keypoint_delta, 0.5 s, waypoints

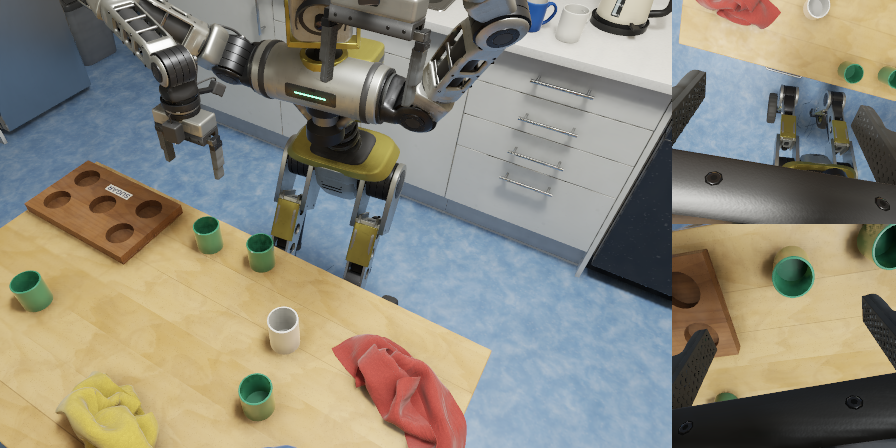R -278 665 800, -2 100 -3, 89 0 -45, 110. L 45 368 610, -10 98 -18, -88 0 47, 110. Base. Camera 1691, 1 72 69, 100 -1 0

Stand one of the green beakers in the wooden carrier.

R501562497504500511501500505 L500500500 B500500500
